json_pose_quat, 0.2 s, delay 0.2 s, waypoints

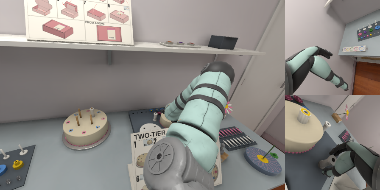R 56 -688 84, 0 0 -100, -69 -72 0, 44, tips 12 11 105, 20 68 106, 6 67 105. L 407 364 507, 0 0 -100, -100 0 0, 81, tips 13 10 103, 18 -89 104, 3 -90 105. Base. Head -66 27. Camera 75 -84 617, 32 -81 -48, -91 -41 8
{"right": {"position": [0.056, -0.688, 0.084], "rotation": [0.001, -0.927, 0.374, -0.001], "gripper": 0.044, "thumb": [0.012, 0.011, 0.105], "index": [0.020, 0.068, 0.106], "middle": [0.006, 0.067, 0.105]}, "left": {"position": [0.407, 0.364, 0.507], "rotation": [0.002, -0.707, 0.707, 0.000], "gripper": 0.081, "thumb": [0.013, 0.010, 0.103], "index": [0.018, -0.089, 0.104], "middle": [0.003, -0.090, 0.105]}, "base": [0.000, 0.000, 0.000], "head": [-1.149, 0.468]}

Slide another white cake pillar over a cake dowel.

{"right": {"position": [0.057, -0.688, 0.084], "gripper": 0.032, "thumb": [0.012, 0.017, 0.105], "index": [0.020, 0.061, 0.106], "middle": [0.006, 0.061, 0.105]}, "left": {"position": [0.408, 0.364, 0.507], "rotation": [0.000, -0.707, 0.707, 0.000]}, "base": [0.000, 0.000, 0.001], "head": [-1.148, 0.468]}
